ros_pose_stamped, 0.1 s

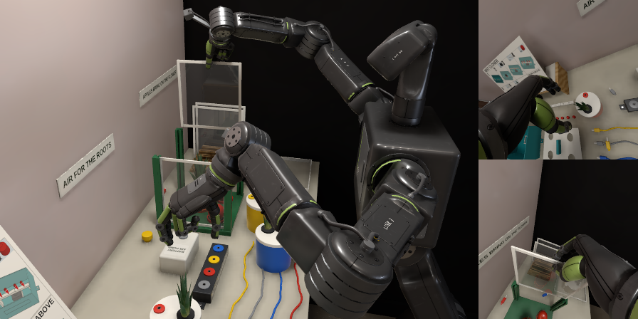R 577 -368 491, 34 -19 -92, -5 -98 18, 0, tips 15 41 123, 24 53 125, 6 53 125, -10 43 56, -22 42 50. L 436 306 328, -1 0 -100, -94 -34 1, 73, tips 15 -3 124, 24 -91 125, 6 -91 125, -10 -40 66, -22 -40 59. Base. Camera 222 964 835, 16 -88 -44, -98 -19 2
right_pose: {position: {x: 0.5766, y: -0.3675, z: 0.4913}, orientation: {x: 0.980, y: -0.011, z: 0.174, w: 0.094}}
right_gripper: {position: 0.0000}
right_thumb: {thumb_x: 0.0152, thumb_y: 0.0407, thumb_z: 0.1233}
right_index: {index_x: 0.0242, index_y: 0.0525, index_z: 0.1251}
right_middle: {middle_x: 0.0062, middle_y: 0.0532, middle_z: 0.1246}
right_ring: {ring_x: -0.0098, ring_y: 0.0426, ring_z: 0.0559}
right_little: {little_x: -0.0220, little_y: 0.0417, little_z: 0.0505}
left_pose: {position: {x: 0.4357, y: 0.3061, z: 0.3282}, orientation: {x: 0.818, y: -0.575, z: -0.007, w: 0.002}}
left_gripper: {position: 0.0726}
left_thumb: {thumb_x: 0.0151, thumb_y: -0.0031, thumb_z: 0.1242}
left_index: {index_x: 0.0237, index_y: -0.0906, index_z: 0.1253}
left_middle: {middle_x: 0.0061, middle_y: -0.0907, middle_z: 0.1253}
left_ring: {ring_x: -0.0100, ring_y: -0.0402, ring_z: 0.0663}
left_little: {little_x: -0.0217, little_y: -0.0396, little_z: 0.0591}
base: {forward: 0.0000, left: 0.0000, turn_left: 0.000}

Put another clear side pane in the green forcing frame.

right_pose: {position: {x: 0.5767, y: -0.3684, z: 0.4866}, orientation: {x: 0.979, y: -0.016, z: 0.179, w: 0.094}}
right_thumb: {thumb_x: 0.0214, thumb_y: 0.0829, thumb_z: 0.0962}
right_index: {index_x: 0.0171, index_y: 0.0289, index_z: 0.1113}
right_middle: {middle_x: 0.0042, middle_y: 0.0324, middle_z: 0.1111}
right_ring: {ring_x: -0.0099, ring_y: 0.0424, ring_z: 0.0560}
right_little: {little_x: -0.0215, little_y: 0.0413, little_z: 0.0507}
left_pose: {position: {x: 0.4357, y: 0.3062, z: 0.3282}, orientation: {x: 0.818, y: -0.575, z: -0.007, w: 0.002}}
left_gripper: {position: 0.0729}
left_thumb: {thumb_x: 0.0152, thumb_y: -0.0032, thumb_z: 0.1242}
left_index: {index_x: 0.0236, index_y: -0.0907, index_z: 0.1253}
left_middle: {middle_x: 0.0061, middle_y: -0.0908, middle_z: 0.1253}
left_ring: {ring_x: -0.0100, ring_y: -0.0402, ring_z: 0.0656}
left_little: {little_x: -0.0216, little_y: -0.0397, little_z: 0.0589}
